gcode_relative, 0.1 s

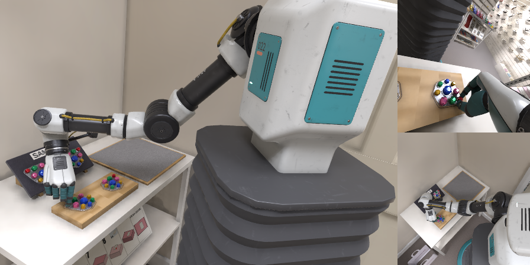R 448 -268 41, 0 0 -100, -27 96 0, 1, tips 16 35 124, 16 56 126, 7 45 63, -11 43 55, -22 42 51. Base. Camera 316 467 591, -27 -88 -38, -96 23 15

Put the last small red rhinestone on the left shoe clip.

G91 G1 X0.0 Y0.0 Z0.0 A0.0 B0.0 C0.0 S0.0
M100 (thumb) 0.0 -5.0 2.0
M100 (index) -1.0 5.0 2.0
